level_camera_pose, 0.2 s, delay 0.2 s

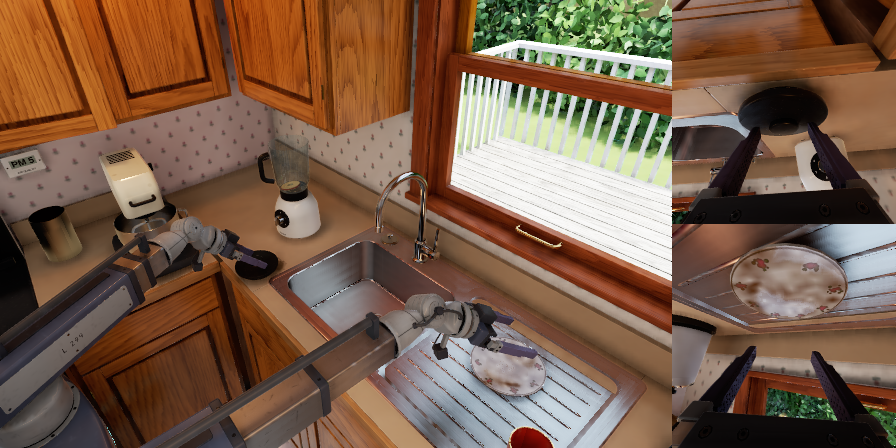R 339 704 615, 85 50 15, -17 0 98, 80. L -272 759 985, 54 73 42, -62 0 79, 69. Camera 1582, -3 55 83, 100 5 0
R585676404585550515483500598080 L432690496554573542438500579069

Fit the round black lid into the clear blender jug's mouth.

L432690496554573542438500579029
